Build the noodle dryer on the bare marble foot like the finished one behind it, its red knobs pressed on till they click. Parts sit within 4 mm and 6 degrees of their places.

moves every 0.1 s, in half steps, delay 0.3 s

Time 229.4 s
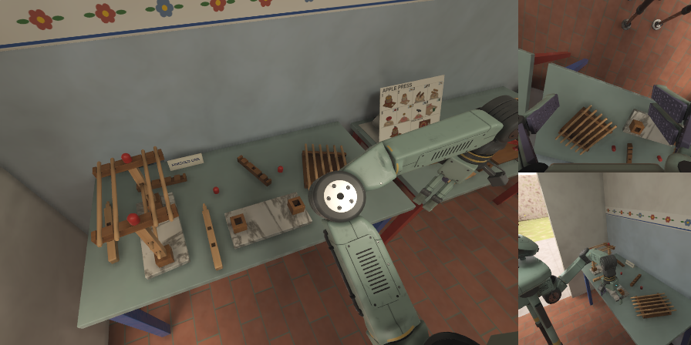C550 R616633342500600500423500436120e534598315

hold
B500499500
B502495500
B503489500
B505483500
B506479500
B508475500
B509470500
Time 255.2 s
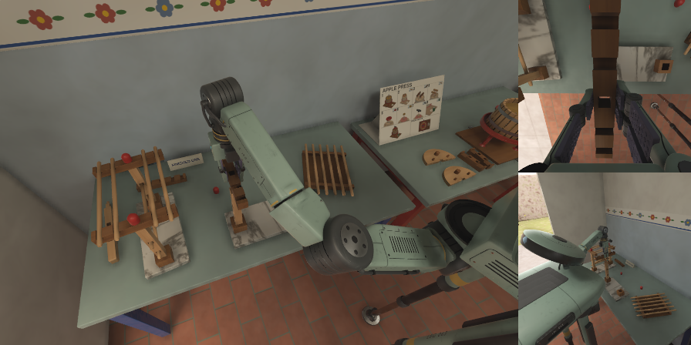C550 R477631356500600500594500533027e531605293

R500510500
R500510500
R500510500
R500510500
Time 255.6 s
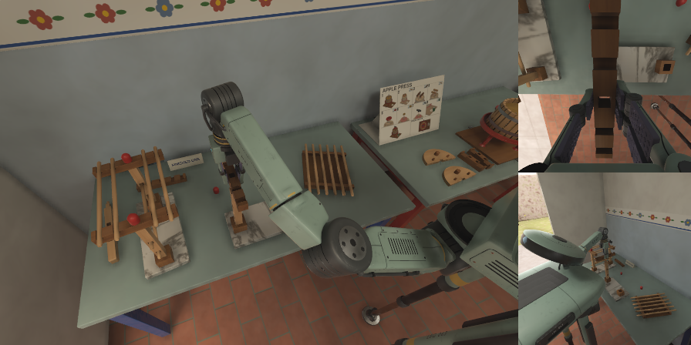C550 R477633356500600500594500534027e531606292

R500510500
R500510500
R500510500
R500512500
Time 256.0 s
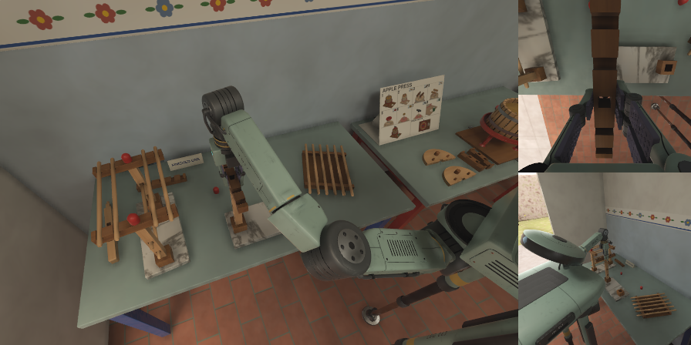C550 R477636356500600500594500534027e531608291

R500512500
R500510500
R500510500
R502510499
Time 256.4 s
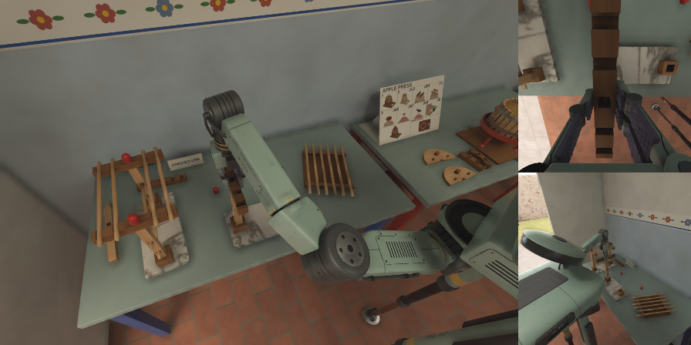C550 R477638356500600500594500533027e530609290

R500510500
R500510500
R500510500
R499510498
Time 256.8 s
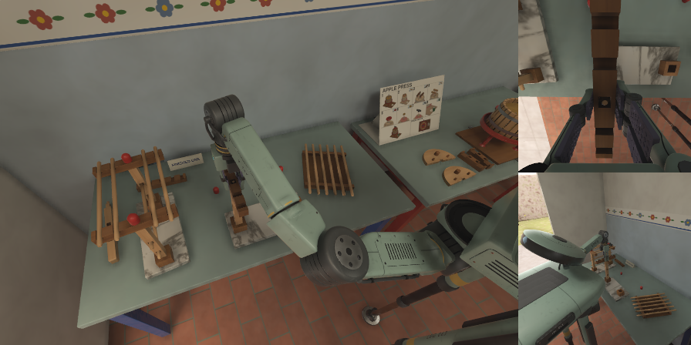C550 R477641356500600500594500533027e530610289

R500512500
R500512500
hold
R500498500
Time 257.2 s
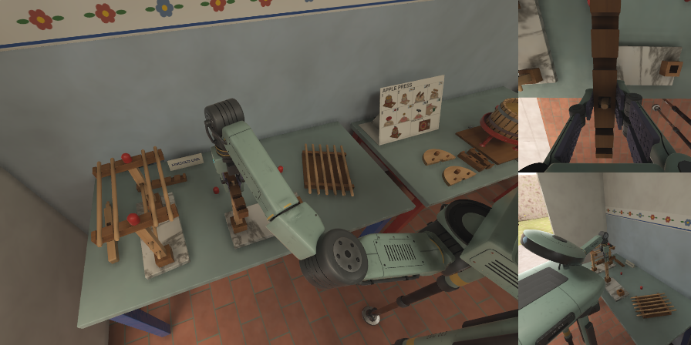C550 R477643356500600500594500534027e530611288

hold
hold
hold
hold
hold
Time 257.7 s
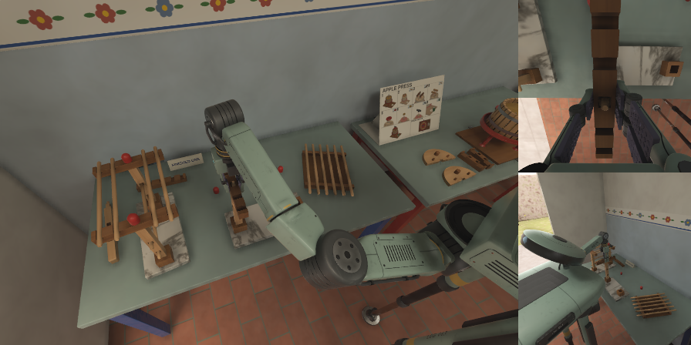C550 R477643356500600500594500534027e530611288

R500498500500500500524
hold
hold
hold
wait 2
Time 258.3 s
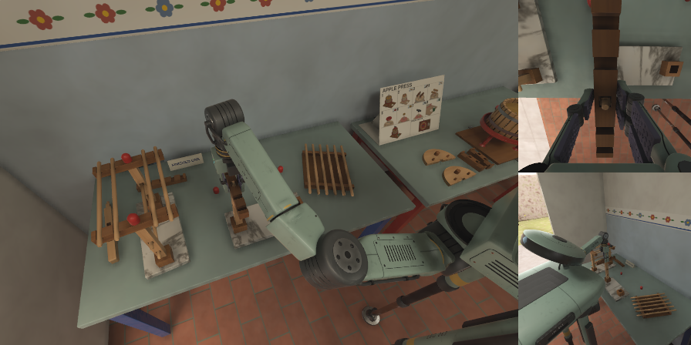C550 R477643356500600500594500534039e530611288

hold
hold
R500486500
R500460500
R505438509500498500500
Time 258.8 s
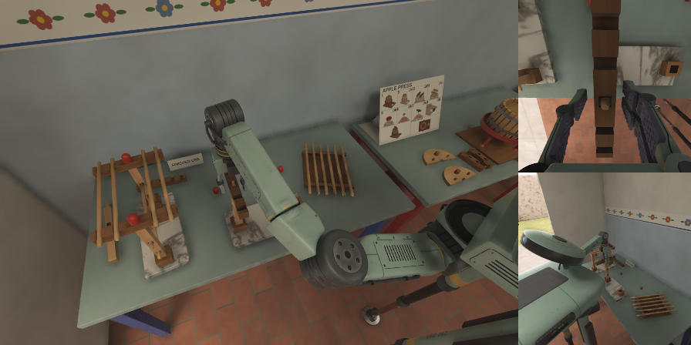C550 R477643356500600500594500534052e530611288

R511424521500496500500
R524430542498492501500
R538442564498488501500
R545462582500484500500
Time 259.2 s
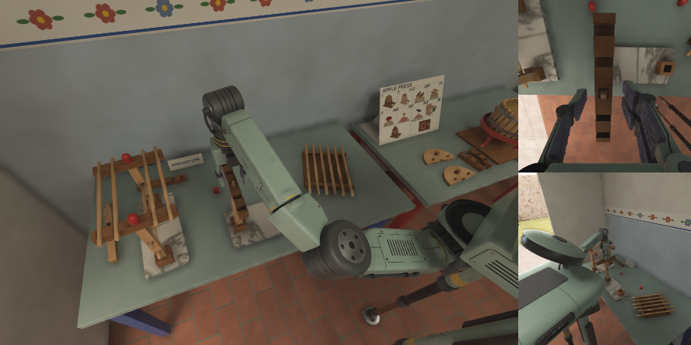C550 R478631358500600500594500535052e531605294

R549480589500484500500
R553500592500486500500
R553514592500486500500
R551528589500488500500
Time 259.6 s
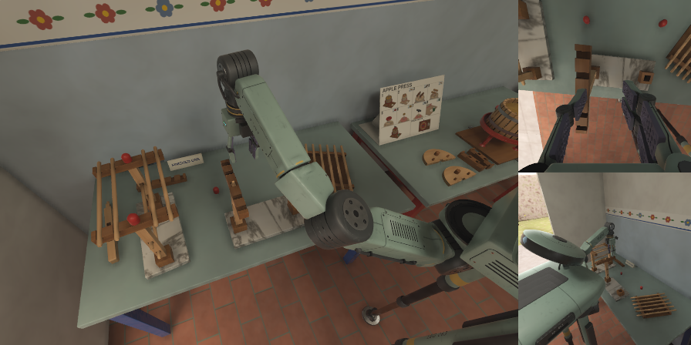C550 R488622374500600500589500545052e533599306

R550540587500488500500
R545552582502488499500
R543560574502490499500
R542568571502490499500
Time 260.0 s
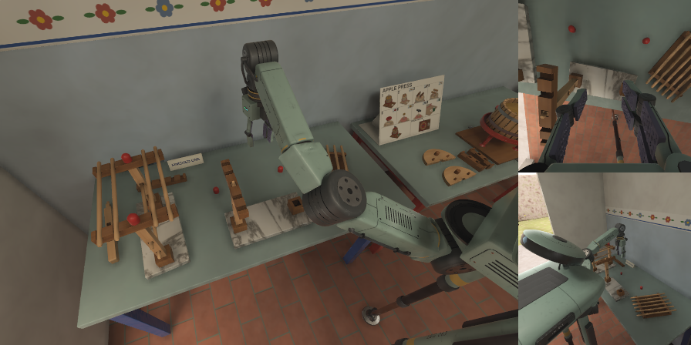C550 R499627393500600499585501553052e533600317

R538574568502490499500
R534580561500492500500
R531584556500494500500
R530590552503494501500
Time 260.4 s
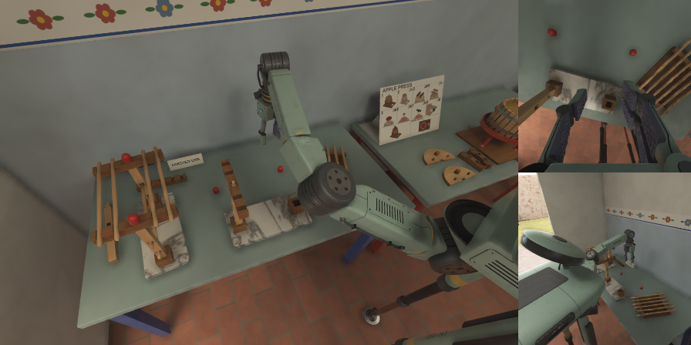C550 R509642409500600500580500560052e532606326

R527592547503494501500
R524596542
R521596536
R519598533
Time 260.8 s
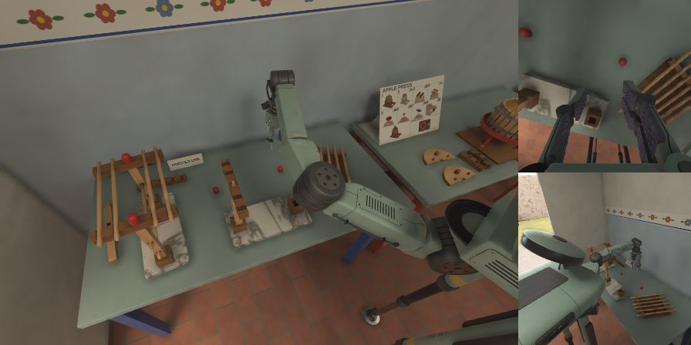C550 R516661420500600500577500564052e530614333

R518602531500500500500
R517596527
R515590524
R508562516
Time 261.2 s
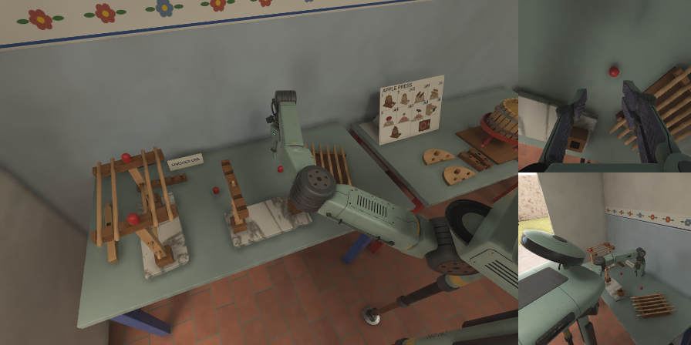C550 R520683428500600500577500564052e530624338

R504528507
hold
R500498500
hold
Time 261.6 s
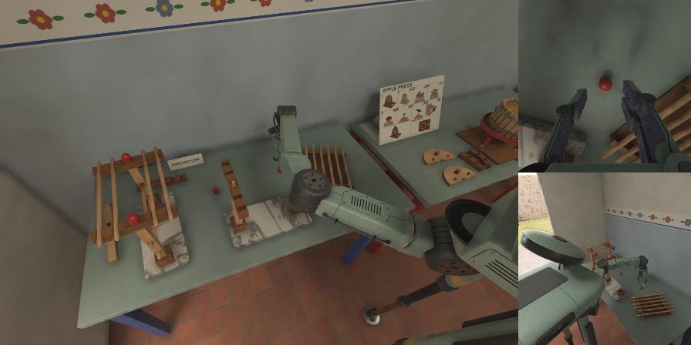C550 R522697431500600499577500564052e530631342

hold
hold
R499500498
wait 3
R500522500
R501542502
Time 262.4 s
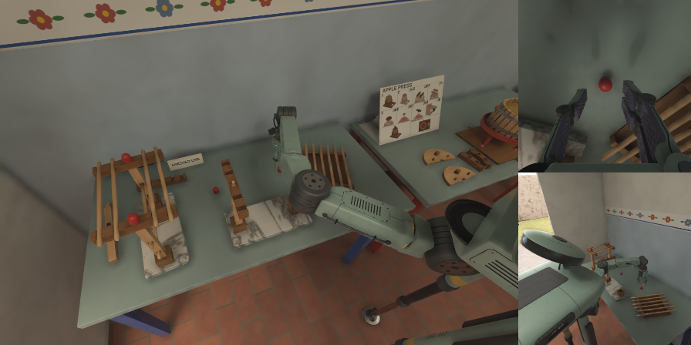C550 R522696431500600500577500564052e530631341

R501550502
R501544502
R500534500
R500524500
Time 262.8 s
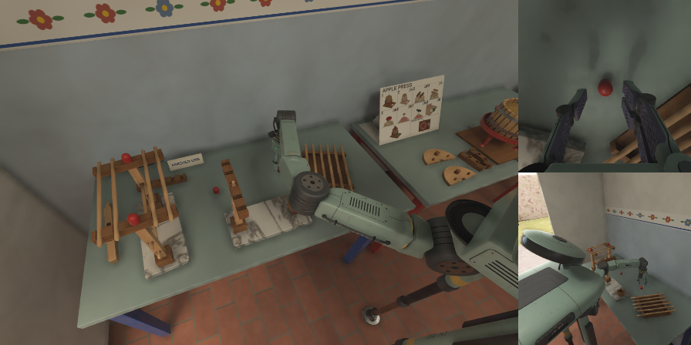C550 R522703431500600500577500564052e530635342

R500512500
hold
hold
R500500500500500500463
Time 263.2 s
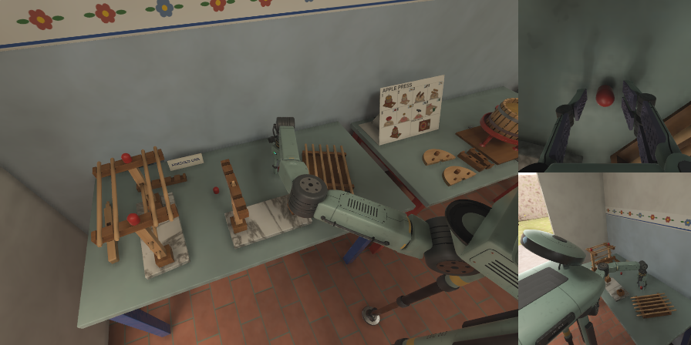C550 R522709432500600500577500564052e530638342

hold
hold
hold
hold
hold
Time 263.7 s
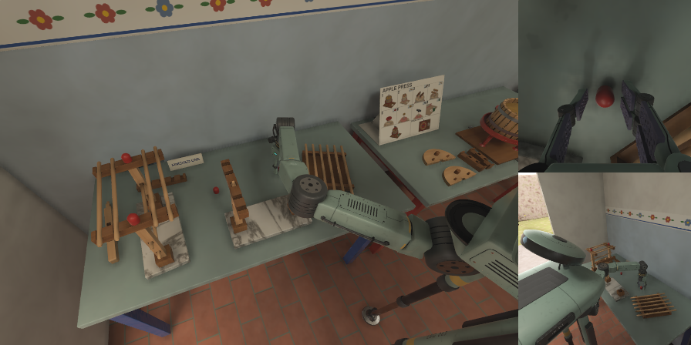C550 R522709432500600500577500564041e530638342

hold
hold
hold
hold
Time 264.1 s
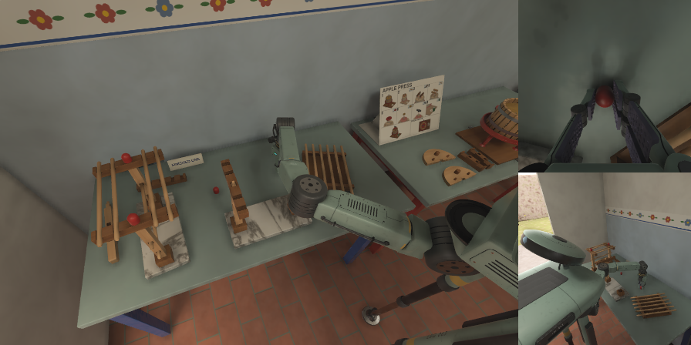C550 R522709432500600500577500564024e530638342

R500488500
R500466500
R500448500
R500440500
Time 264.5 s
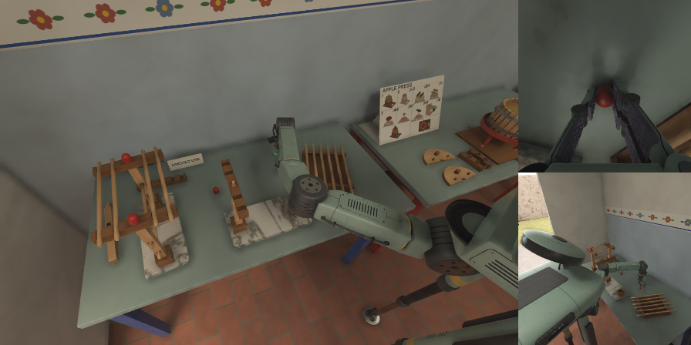C550 R522708432500600500577500564024e530637342

R500454500
R500478500
hold
R500500500
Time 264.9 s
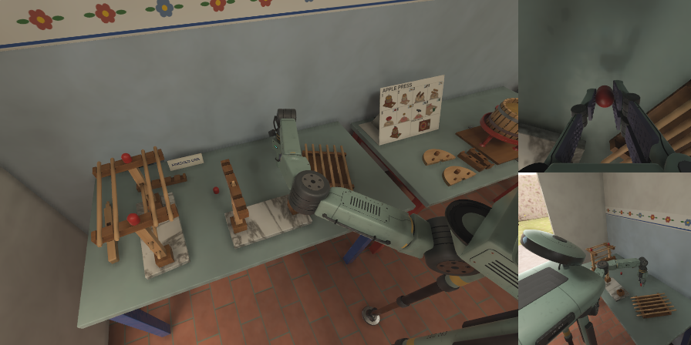C550 R522697432500600500577500564024e530631342

hold
R496482493
R489452483
R483424473
R481408465e496460471
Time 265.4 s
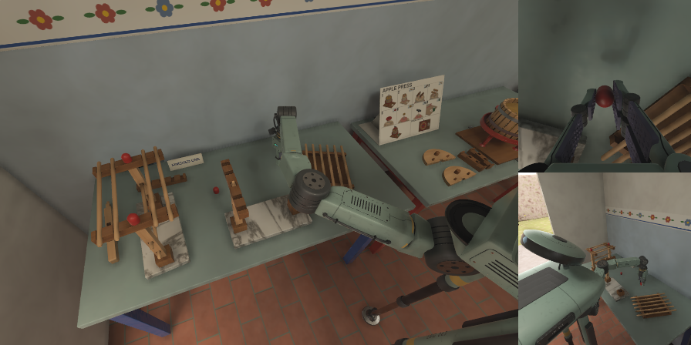C550 R522696431500600500577500564024e530630341

R479404459e497460468
R474406455
R470410450
R470414446
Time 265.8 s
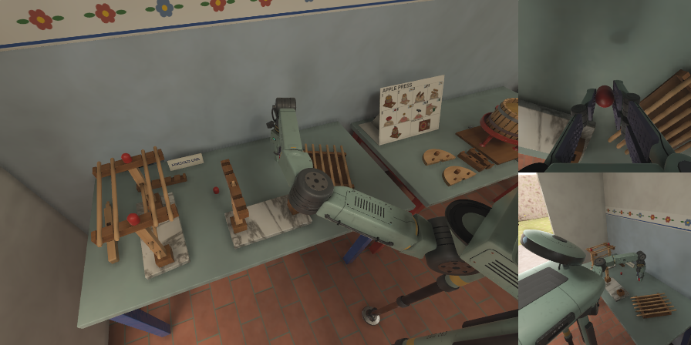C550 R519679425500600500577500564024e529622334

R468416442
R464418440
R462424436
R460430433
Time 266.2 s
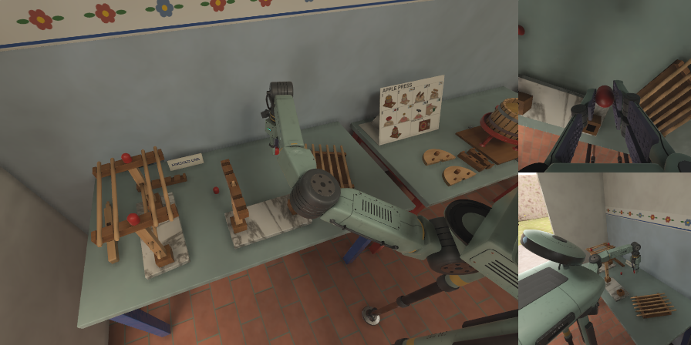C550 R512660414500600500577500564024e529613325

R460436428
R457438423
R454444420
R453450419
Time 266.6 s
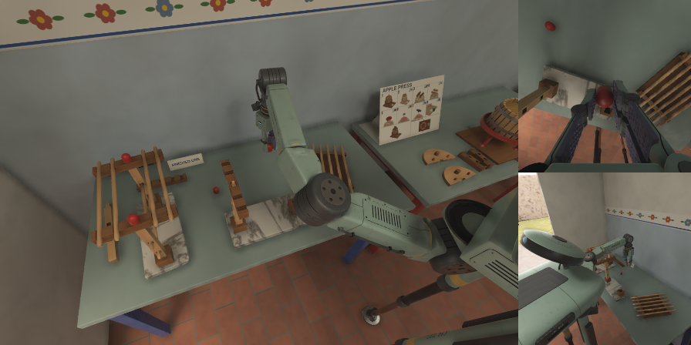C550 R503643400500600500577500564024e530606316

R451456415
R450464413
R448476410
R448488410
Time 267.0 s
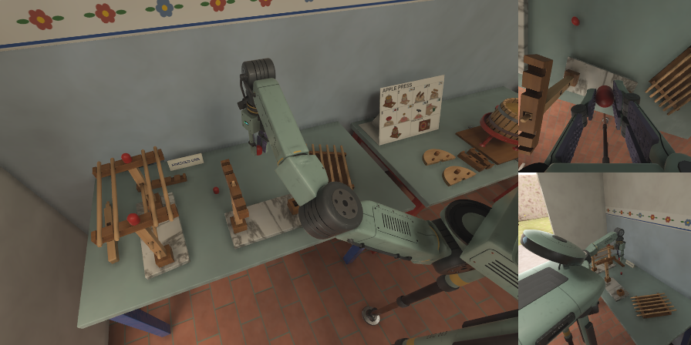C550 R495633385500600500577500564024e531602308

R452500417
R461510434
R474514455
R490508481
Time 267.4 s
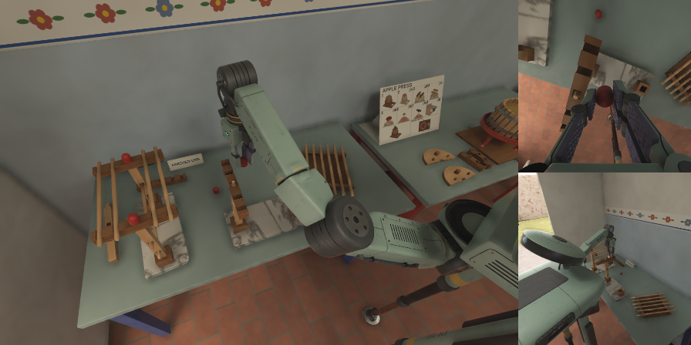C550 R482627364500600500577500564024e533601296

R498502496
hold
hold
R500502500
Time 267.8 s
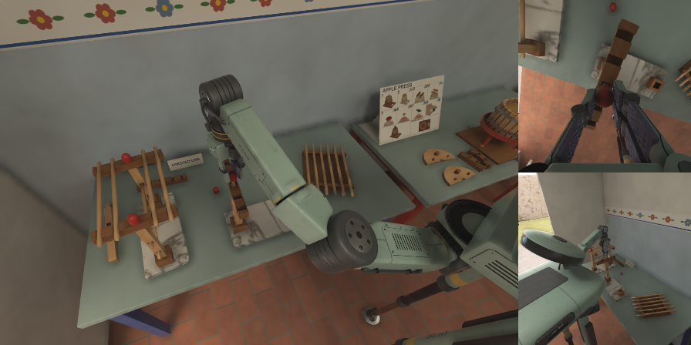C550 R477629356500600500577500564024e533602293

R501506502
R501510502
R498512501
R498510501
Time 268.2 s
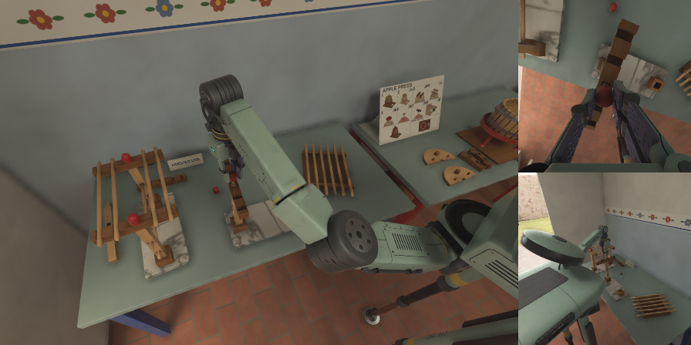C550 R477630356500600500577500564024e532602293

R500510500
R500510500
R500512500
R500512500
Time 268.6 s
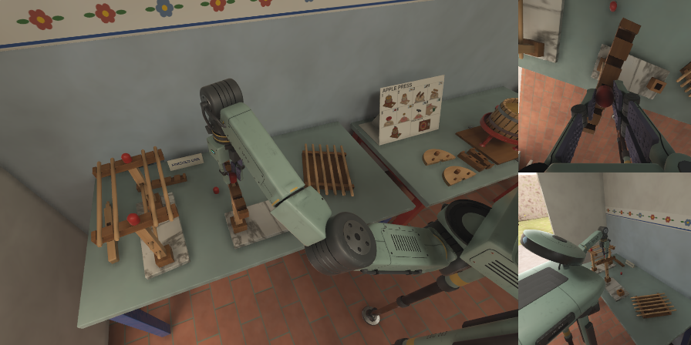C550 R477632356500600500577500564024e532604292

R500510500
R500510500
R500510500
R500510500
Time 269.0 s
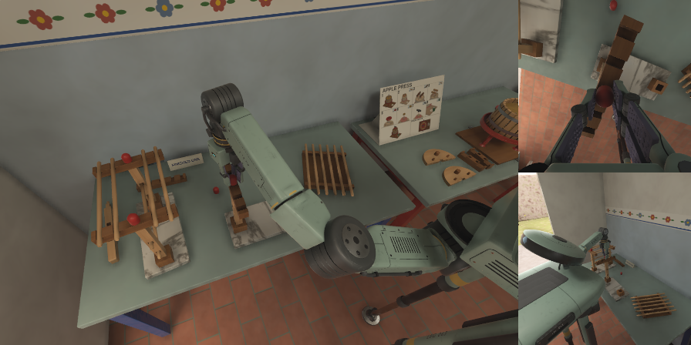C550 R477634356500600500577500564024e532605292

R500512500
R500512500
R498516501
R498520501
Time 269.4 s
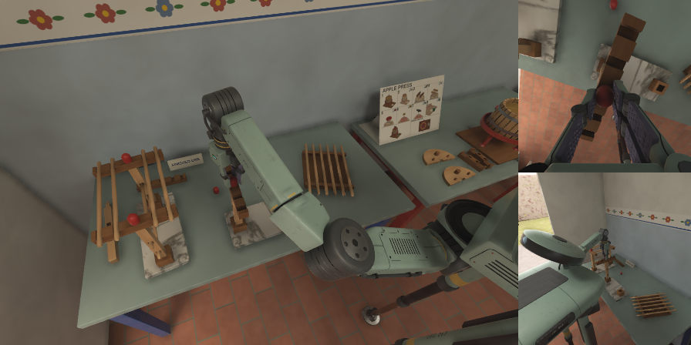C550 R477636356500600500577500564024e531605291

R498526501
hold
R498502501500500500500
R497498499
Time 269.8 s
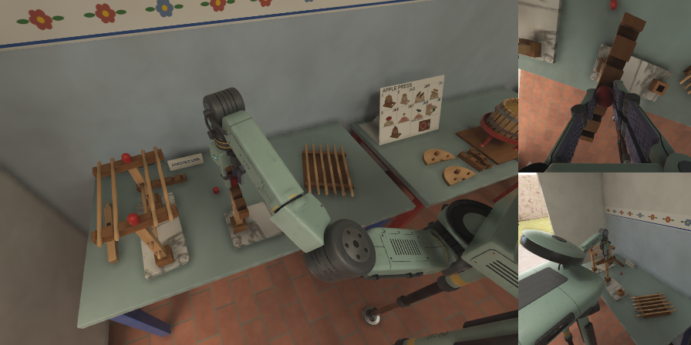C550 R477637356499600500577501564024e531606290

hold
hold
hold
hold
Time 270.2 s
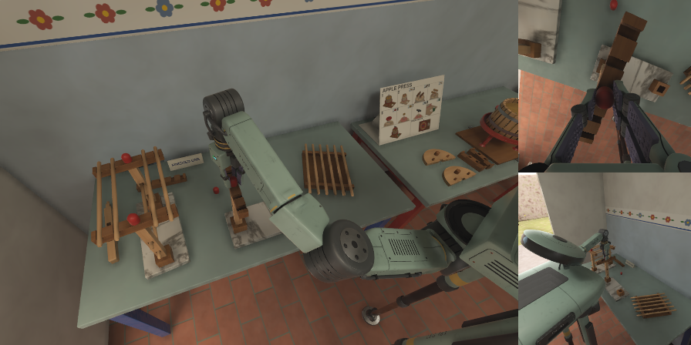C550 R477637356499600500577500564023e531606290

R500494500499500498500
R500490500
hold
hold
hold
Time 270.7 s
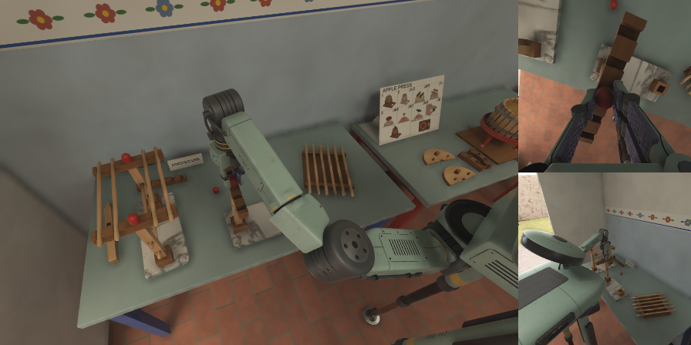C550 R477636356500600500577500564023e531606291

R500502500
R500506500500500500526
hold
hold
hold
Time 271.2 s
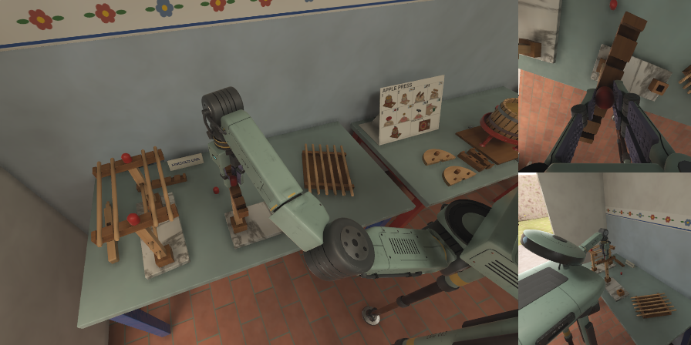C550 R477636356500600500577500564024e531606291

hold
hold
R500496500
R500476500
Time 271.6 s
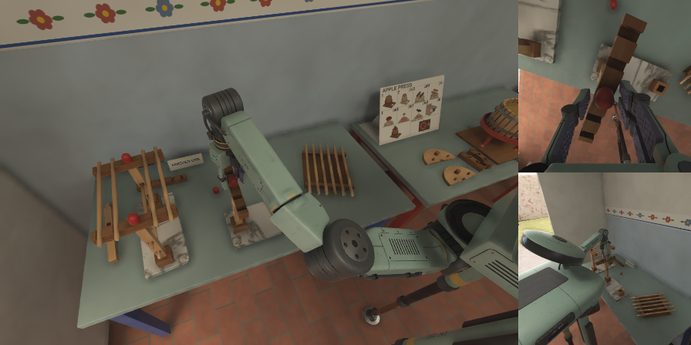C550 R477636356500600500577500564049e531606291

R501452502
R501432502
R502424499
R502430499
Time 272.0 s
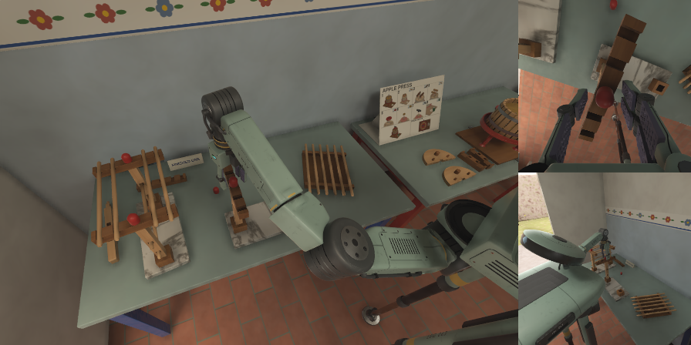C550 R477633356500600500577500564050e532603293

R500444500
R498466501
R500490500
hold
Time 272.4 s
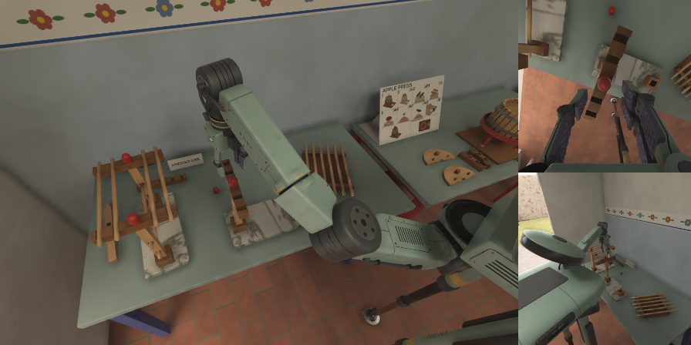C550 R477618356500600500577500564050e535596300

hold
hold
hold
R500502500
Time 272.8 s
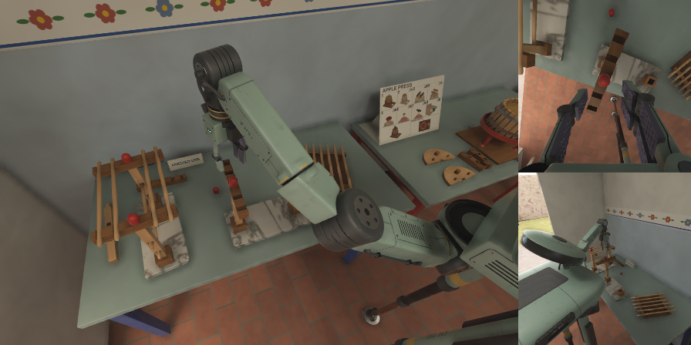C550 R477615356500600500577500564050e535596301

R500504500
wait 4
B501502500
B501504499
B502507498
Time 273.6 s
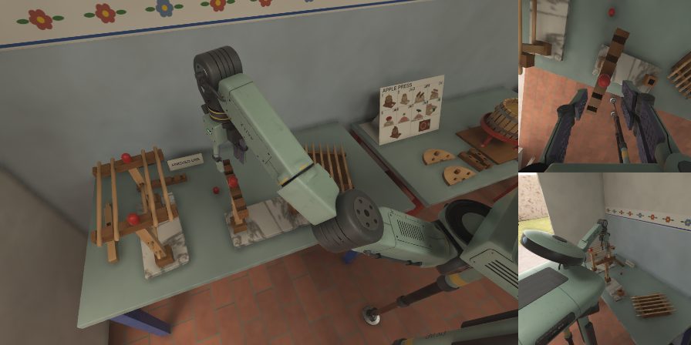C550 R477616356500600500577500564050e535596300

B502509497
B503511497
B503513497
B504515496
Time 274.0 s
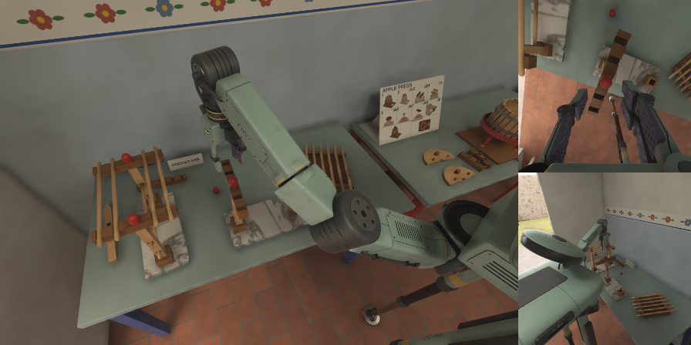C550 R475616356500600500577500564050e533596300

B505517495
R498500501 B505519495
B506522495
B506524494
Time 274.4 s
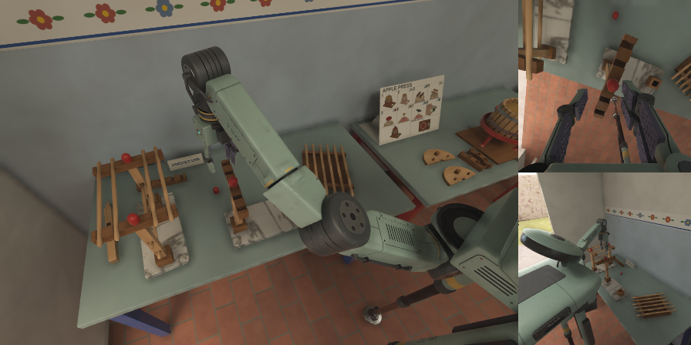C550 R470616355500600500578500563050e527596298

B507525493
B507526493
B508529493
B508531492
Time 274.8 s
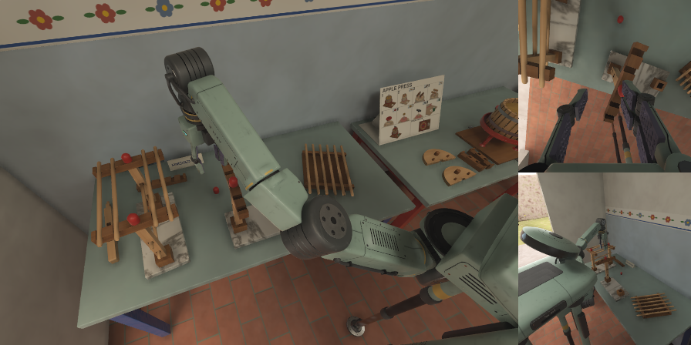C550 R462616354500600500579500561050e518596296

B509533491
B509533491
B510536491
B510537491
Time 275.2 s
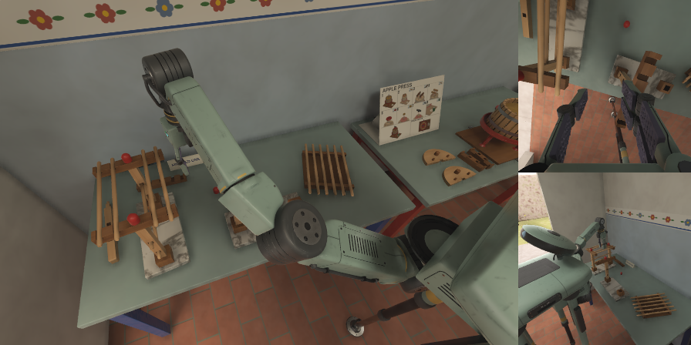C550 R452616353500600500581500559050e507596294

B510537490
B511539490
B511540490
B511542489
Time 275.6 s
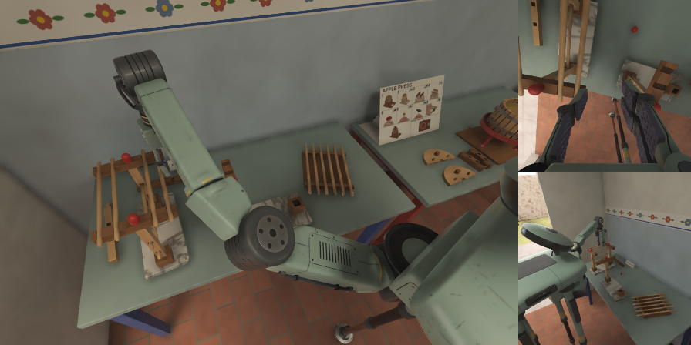C550 R440616352500600500582500557050e492596291

B512543488
B512543489
B512543489
B512545488
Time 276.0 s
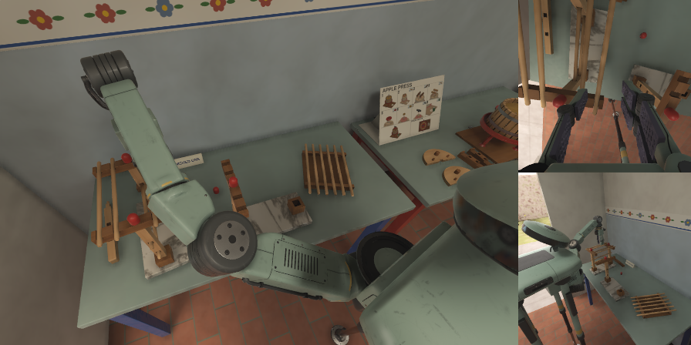C550 R426616351500600500584500554050e476596289

B513546488
B513546488
B512545488
B513546488
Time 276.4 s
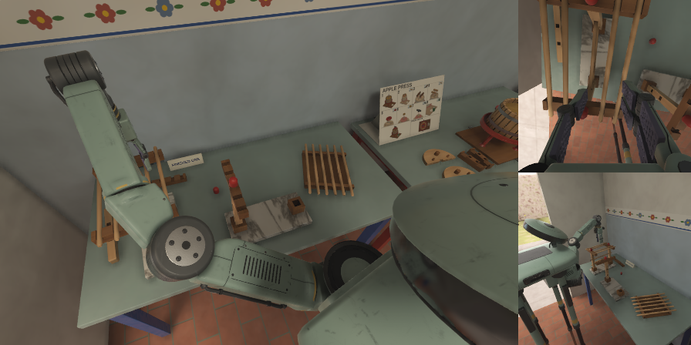C550 R411616351500600500586500551050e459596287

B513546488
B513546488
B512546488
B512546488
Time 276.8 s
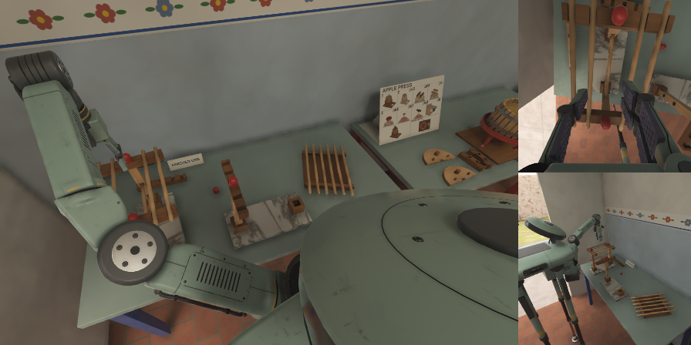C550 R395616351500600500588500548050e441596285

B513546488
B513545489
B513546488
B512544488
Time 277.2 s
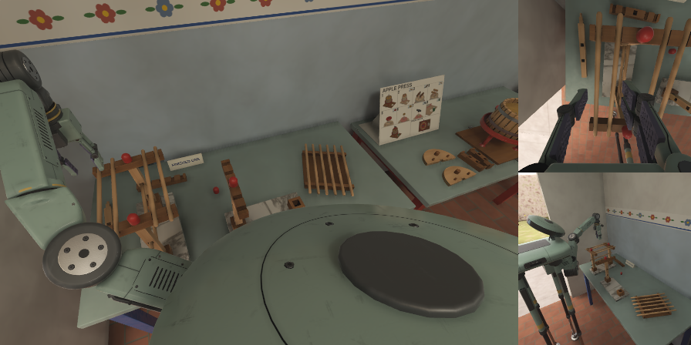C550 R379616352500600500589500545050e423596285

B512543489
B511542489
B511543489
B511542489
